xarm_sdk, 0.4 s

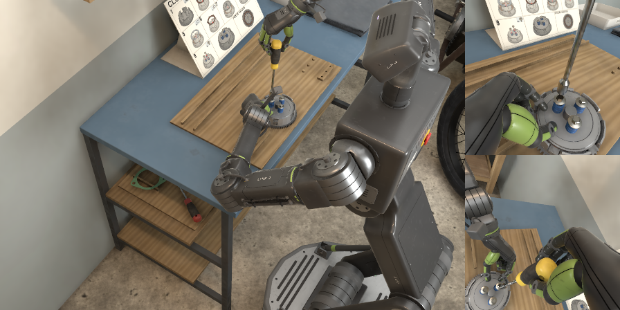R 443 -212 292, 1 0 -100, 68 73 1, 23, tips 15 26 124, 21 66 126, 4 63 125, -13 59 122, -28 61 110. L 442 -183 56, -21 -62 -76, -94 33 -1, 10, tips 19 -28 124, 17 -63 125, 7 -44 73, -10 -41 65, -21 -39 59. Base. Camera -167 980 1434, 34 -53 -78, -84 -55 1
right.set_servo_cartesian([443.3, -211.6, 292.3, 179.5, 0.2, 137.1])
right.set_gripper_position(207)
right.move_thumb(15.3, 26.2, 124.2)
right.move_index(21.3, 65.8, 125.6)
right.move_middle(3.9, 63.4, 125.4)
right.move_ring(-12.8, 59.2, 121.7)
right.move_little(-28.0, 61.1, 109.5)
left.set_servo_cartesian([441.6, -182.5, 56.4, -179.5, -40.6, -109.7])
left.set_gripper_position(89)
left.move_thumb(18.7, -28.3, 124.2)
left.move_index(16.9, -63.1, 124.6)
left.move_middle(6.6, -43.7, 72.5)
left.move_ring(-9.5, -40.7, 65.1)
left.move_little(-21.3, -39.5, 58.6)
base.move(0.0, 0.0, 0.0)

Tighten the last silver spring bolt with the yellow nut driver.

right.set_servo_cartesian([444.1, -211.5, 287.8, 179.7, -1.0, 134.6])
right.set_gripper_position(77)
right.move_thumb(16.4, 43.3, 119.3)
right.move_index(20.2, 54.4, 121.9)
right.move_middle(3.9, 56.6, 122.5)
right.move_ring(-12.8, 59.1, 121.7)
right.move_little(-28.0, 61.1, 109.6)
left.set_servo_cartesian([440.9, -179.9, 46.3, -180.5, -39.7, -108.9])
left.set_gripper_position(115)
left.move_thumb(15.6, -27.1, 124.4)
left.move_index(15.5, -66.3, 125.5)
left.move_middle(6.6, -43.7, 72.3)
left.move_ring(-9.6, -40.8, 64.3)
left.move_little(-21.3, -39.4, 58.3)
base.move(0.0, -0.1, 0.0)
